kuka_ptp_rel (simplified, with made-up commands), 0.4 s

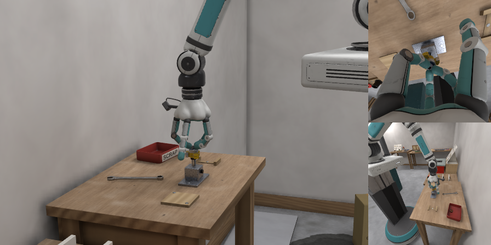R joints -26 47 108 1 25 168, 500 215 101, -1 0 -100, -79 -61 0, 9, tips 0 -12 133, 90 -29 145, 7 10 132, -8 11 132, -99 -32 140. Torso joints 876. Base. Camera -380 1311 498, 62 -75 -22, -77 -64 -2

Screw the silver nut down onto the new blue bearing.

PTP_REL {A1 -0.12, A2 -0.13, A3 0.30, A4 -0.10, A5 -0.54, A6 -9.19}
GRIP(6.7)
SET_thumb({thumb_x 0.0, thumb_y -6.1, thumb_z 4.0})
SET_middle({middle_x 3.3, middle_y 3.0, middle_z 2.8})
SET_ring({ring_x -3.2, ring_y 5.6, ring_z 3.8})
SET_little({little_x 1.3, little_y 0.5, little_z 0.3})
